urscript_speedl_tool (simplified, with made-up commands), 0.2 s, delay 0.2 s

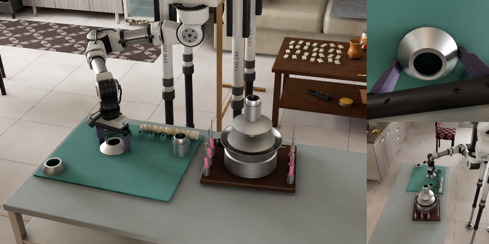R -281 1004 1482, 0 100 0, -87 0 50, 102. Base. Camera 1024, -2 53 85, 100 4 0

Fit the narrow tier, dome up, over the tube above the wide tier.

speedl(in_tool([-0.008, -0.032, -0.158, 0.00, 0.00, 0.00]), a=5)
rq_move(41)
set_base([0.000, 0.000, 0.00])
